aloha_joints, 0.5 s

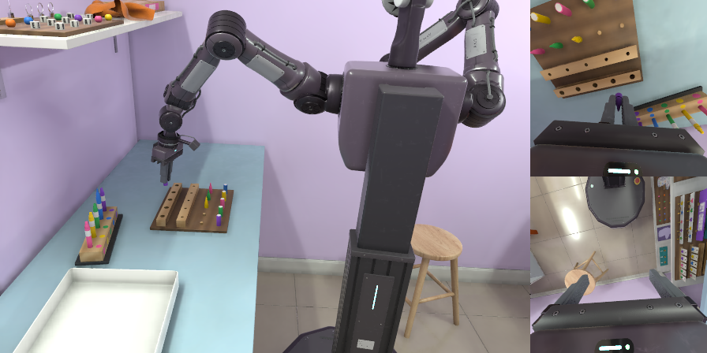R joints 144 1 -132 118 -32 33 -158, 375 -3 243, 0 0 -100, 0 100 0, 110. L joints 42 137 -96 105 -36 16 146, 64 674 157, 4 14 -99, -98 20 -1, 11. Torso joints 771. Base. Camera -1087 207 730, 90 11 -42, 14 -99 5
[0.732, 2.397, -1.679, 1.828, -0.623, 0.274, 2.547, 0.10, 2.518, 0.024, -2.311, 2.051, -0.558, 0.576, -2.750, 1.00, 0.771, 0.000, 0.000, 0.000]

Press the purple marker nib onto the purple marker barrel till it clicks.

[0.684, 2.235, -1.638, 1.345, -0.734, 0.532, 2.573, 0.00, 2.518, 0.025, -2.312, 2.052, -0.558, 0.576, -2.751, 1.00, 0.771, 0.000, 0.000, 0.000]
